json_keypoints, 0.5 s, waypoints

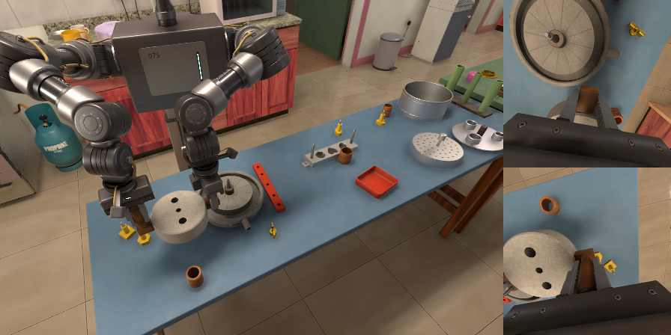R 599 -168 181, -1 0 -100, 21 -98 0, 23. L 560 24 146, -1 0 -100, 98 20 -1, 30. Base. Camera 1101 12 762, -71 17 -68, 26 97 -2
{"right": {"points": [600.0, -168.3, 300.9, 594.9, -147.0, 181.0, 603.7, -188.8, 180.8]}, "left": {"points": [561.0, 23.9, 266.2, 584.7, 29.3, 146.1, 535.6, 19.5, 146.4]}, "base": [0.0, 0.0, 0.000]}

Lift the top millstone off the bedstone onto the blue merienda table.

{"right": {"points": [627.9, -208.2, 224.4, 625.8, -197.9, 104.5, 629.9, -217.5, 104.4]}, "left": {"points": [588.8, -15.4, 189.6, 598.6, -13.4, 69.6, 579.0, -17.3, 69.6]}}
